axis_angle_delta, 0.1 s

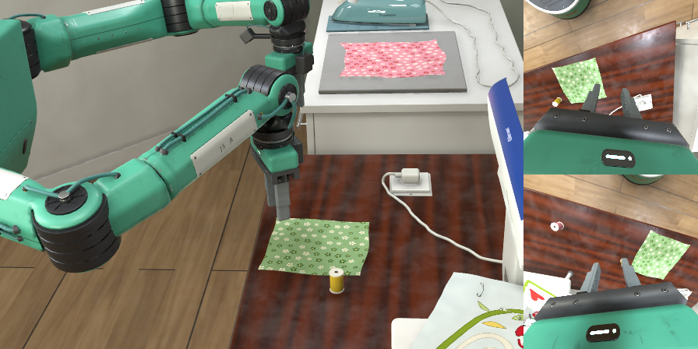R 669 -145 230, 1 2 -100, -42 91 2, 40. L 655 261 237, 1 -3 -100, 46 89 -2, 40. Camera 848 -1394 949, -14 88 -46, 99 13 -7

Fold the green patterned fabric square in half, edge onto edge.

right position: 0.7 3.3 -2.4; rotation: 0.04 -0.06 1.00 9.5
left position: 1.4 -1.9 -2.8; rotation: -0.08 -0.08 -0.99 10.1
